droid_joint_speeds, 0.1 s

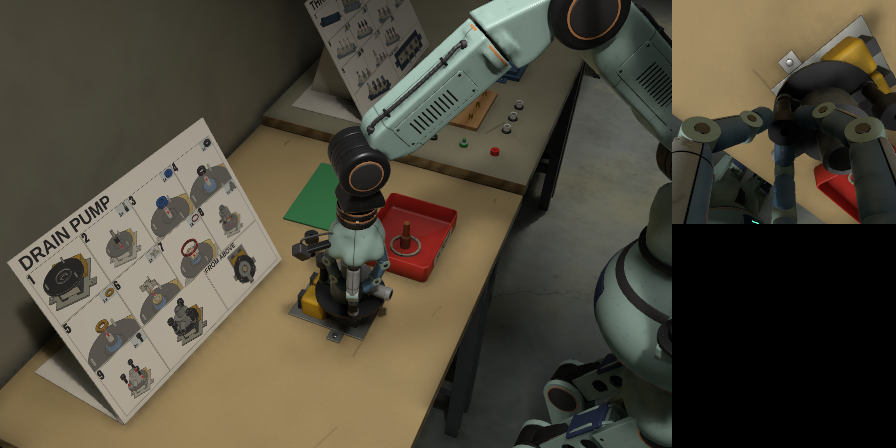R joints -44 33 93 -8 48 111, 370 375 110, 0 0 -100, 48 -88 0, 21, tips 0 -18 146, 16 9 146, -16 10 146. Torso joints 272. Base. Camera -73 1094 976, 42 -63 -65, -83 -56 1

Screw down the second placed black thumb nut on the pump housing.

[0.00, 0.01, -0.01, 0.00, 0.01, 0.00, 0.84, 0.000, -0.031, 0.000, 0.022, 0.020, 0.001, -0.031, 0.011, 0.001, 0.000, 0.000, 0.000, 0.00]
